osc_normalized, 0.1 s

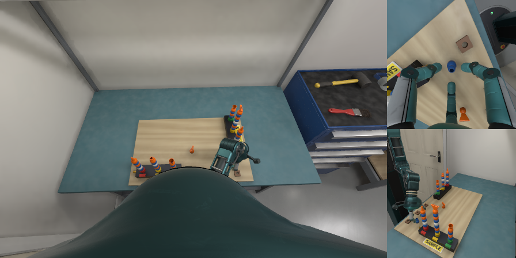R 379 -218 65, 0 1 -100, -43 90 1, 46, tips 0 -32 153, 27 16 152, -27 16 153. Base. Camera 98 -4 867, 51 -3 -86, -5 -100 0

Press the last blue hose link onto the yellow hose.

[0.000, 0.002, -0.002, 0.000, 0.000, 0.000, 0.38, 0.000, 0.000, 0.000, 0.000, 0.000, 0.000, 0.000, 0.000, 0.000, 0.000, 0.000, 0.000]
